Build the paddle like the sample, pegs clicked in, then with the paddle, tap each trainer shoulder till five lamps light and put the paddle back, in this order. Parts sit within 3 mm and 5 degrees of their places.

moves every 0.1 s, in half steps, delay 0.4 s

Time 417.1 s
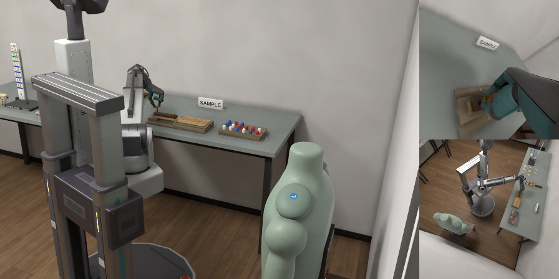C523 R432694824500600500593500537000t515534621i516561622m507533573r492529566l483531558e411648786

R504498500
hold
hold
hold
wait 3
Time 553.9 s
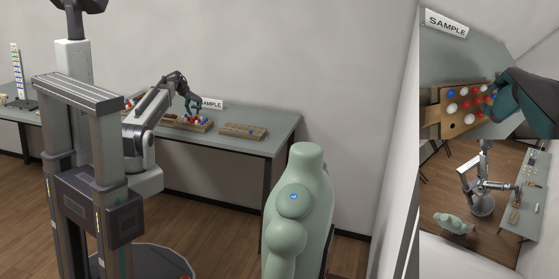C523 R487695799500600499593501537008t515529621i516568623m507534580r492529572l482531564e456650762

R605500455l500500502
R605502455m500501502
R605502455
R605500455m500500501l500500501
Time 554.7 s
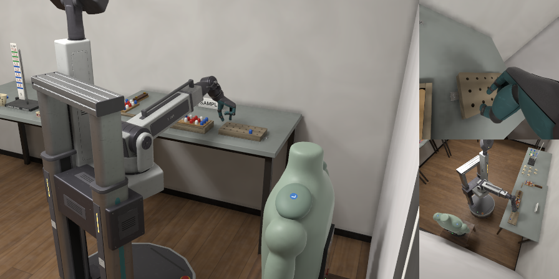C523 R530695780499600500593501537011t515527622i515568623m506537586r491531578l482532570e491650747

R551530477
R526540489
R509542496
R500532500
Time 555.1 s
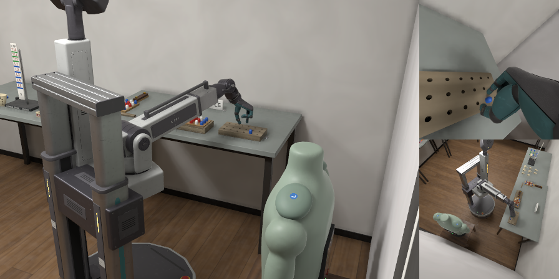C523 R550696771499600499593501537011t515527622i515568623m506536587r491531579l482532570e509650740

R500522500
hold
hold
R500500500
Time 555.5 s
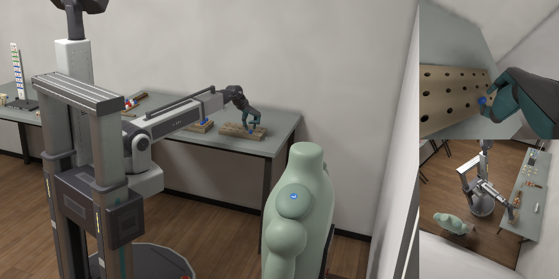C523 R557703768500600500593501537011t515527622i515568623m506536587r491531579l482532570e515656738

hold
hold
hold
Rt500503500i500498500
R503500501502498499500t500507500i500495500
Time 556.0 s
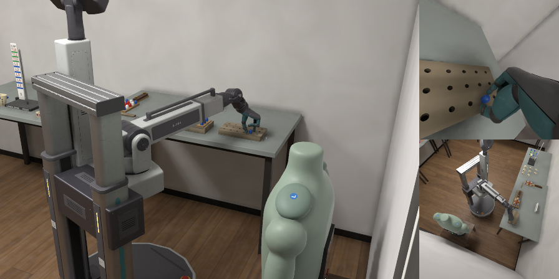C523 R557706768500600499593500537011t515527622i515568623m506536587r491531579l482532570e515658738

Rt500510500i501492499
R500502500500500500500t500504500i500496499
R500502500t500504500i500496499
Rt501503498r500500499l501500500
Rt501509496i501490498m500499496r500499496l501500498
Rt502515494i503484496m500498496l502499496
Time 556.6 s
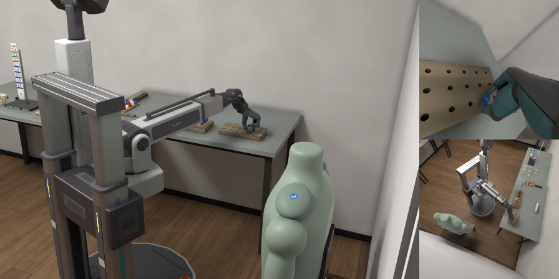C523 R557706768500600500592500538002t515533622i516563622m506536587r491531579l482532570e515658737

Rm500498496r500499496
R502498499t502515494i503483495m500498496r500499496l502499496
R502486499t502516494m500498496r500499496l501499496
R500468500m500499496r500499496l501499496
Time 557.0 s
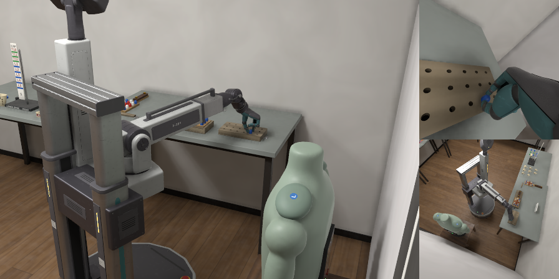C523 R557706768500600500593500538000t515535621i516562622m506536586r491531578l482532569e514658737

R493446503m500499496r500499496l501500496
R480434508m500499496r500499496l501500497
R447450519m501499496r500499496l500500497
R415478531m501499496r500499496
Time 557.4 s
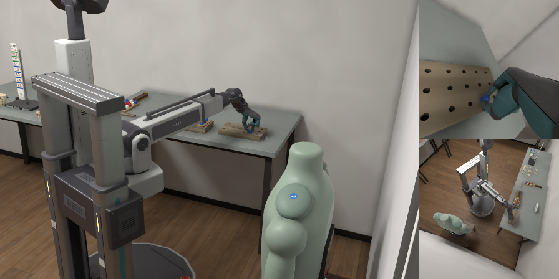C523 R557705768500600500593500538000t515535621i517561622m506533580r491530573l483531564e515657737

R396496536m500500496r500500496l500501498
R393500540
R393502540t503516494m500501498r500500497
R395500539
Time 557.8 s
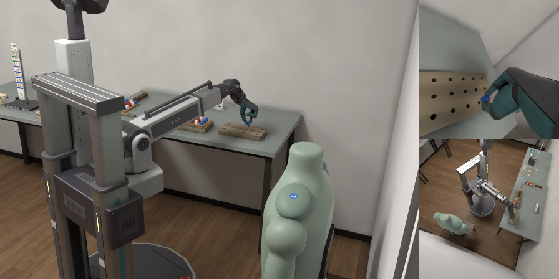C523 R552693770500600500593500538000t515535621i517561622m507532575r492529569l484530559e510648739

R396500536m500500498r500500497
R397500538
R395502539
R395500539
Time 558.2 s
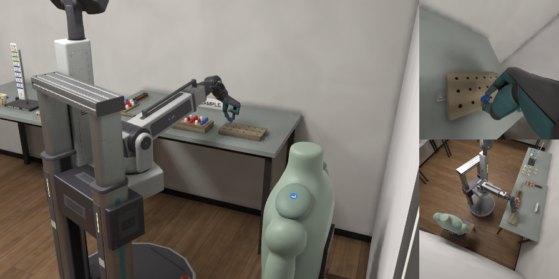C523 R530693778501600500593499538000t515535621i517561622m507532571r492528566l483531557e491648744

R394500537
R395500539
R397502538
R397502538
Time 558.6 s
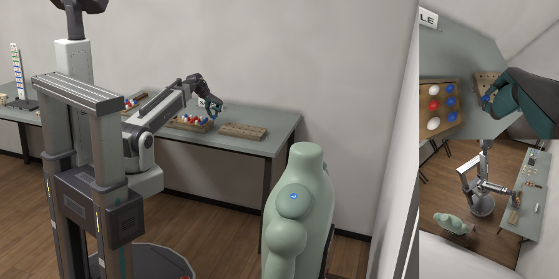C523 R508693785501600500593499537000t515535621i517561622m507532570r492528564l483531556e472648750

R400502537
R410504533
R442518522
R472532511
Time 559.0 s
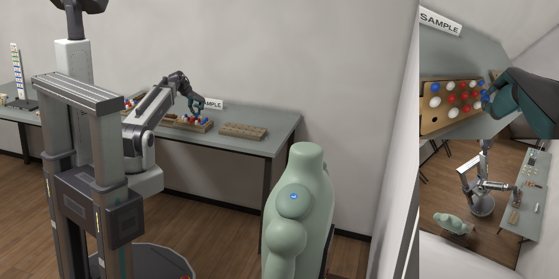C523 R485693793501600500593499537000t515535621i517561622m507532570r492528564l483531556e454648756

R493532503
R500522500
R503510501
R503504501501500502500
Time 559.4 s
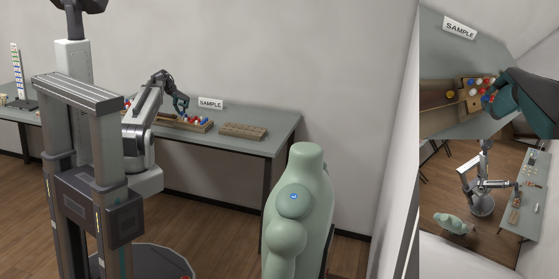C523 R467694800501600500593499538000t515535621i517561622m507532570r492528564l483531556e439649761

hold
hold
hold
Rt504516494
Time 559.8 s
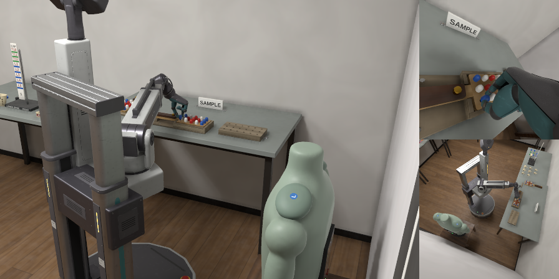C523 R466699800500600500593500538000t515535621i517561622m507532570r492528564l483531556e439653762

hold
hold
R506500498
R507502497
hold
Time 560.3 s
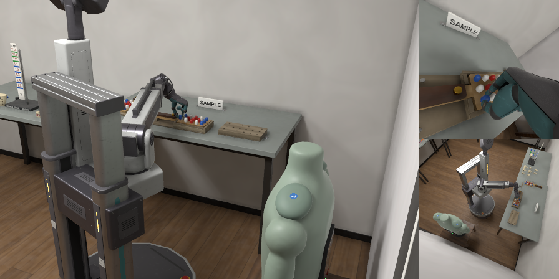C523 R466700800500600500593500538000t516535621i517561622m507532570r492528564l483531556e439653762

R504504500
R503506501
R503506501
R502506499
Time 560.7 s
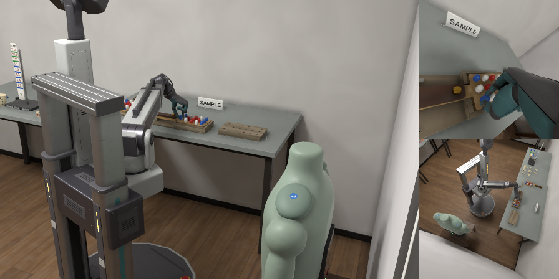C523 R466700800500600500593500538000t517535622i517561622m507532570r492528564l483531556e439653761

R502506499
hold
hold
R500506500t502518493i502481494m500500501
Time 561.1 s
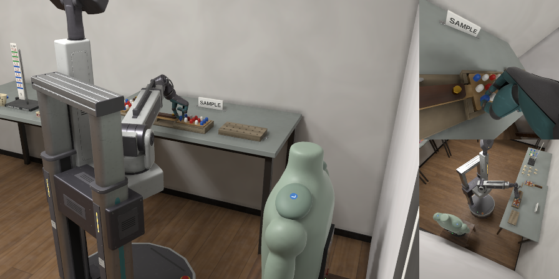C523 R466701800500600500593500538000t517535622i517561622m507532570r492528564l483531556e439654761

R499510498t503524489i504475490
R499512498t503525489i504474490
R500514500
R500516500m500500499
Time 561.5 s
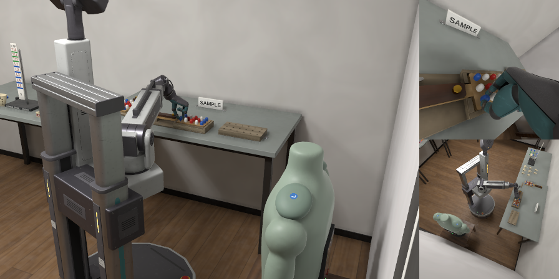C523 R466701800500600500593500538000t517535621i517561622m507532570r492528564l483531556e439655761

R500518500
R500520500
R500520500t502525488
R499516498
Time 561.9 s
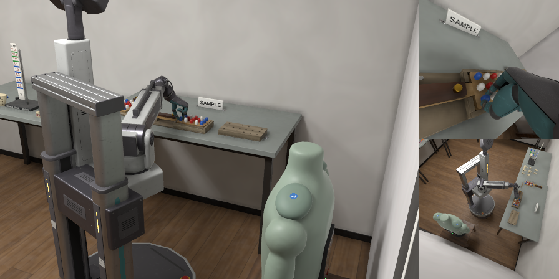C523 R466702800500600500593499538000t517536621i516561622m507532570r492528564l483531556e439656761

R499514498
hold
hold
R502510499t501512495i502486496r500500499
